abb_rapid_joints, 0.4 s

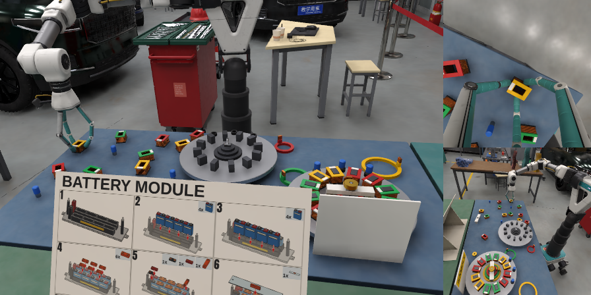R joints 100 82 -121 82 -86 68 13, 444 -556 20, 0 0 -100, -97 24 0, 34, tips 0 -22 198, 21 11 199, -22 11 199. Torso joints 382. Base. Camera 1459 -25 573, -87 -3 -49, -1 100 -4
MoveAbsJ [100.0,81.5,-121.1,82.1,-86.1,68.0,13.2], vmax, fine, tool0;
g_MoveTo 34.3;
Set_thumb [0.0,-22.3,198.0];
Set_index [21.0,11.5,198.7];
Set_middle [-21.6,11.4,199.0];
Set_torso [382.4];
Set_base [0.0,0.0,0.0];

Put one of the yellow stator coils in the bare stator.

MoveAbsJ [103.7,83.0,-117.7,87.1,-88.3,74.7,14.7], vmax, fine, tool0;
g_MoveTo 19.3;
Set_thumb [0.0,-18.4,197.8];
Set_index [11.4,8.0,196.0];
Set_middle [-10.7,8.4,196.1];
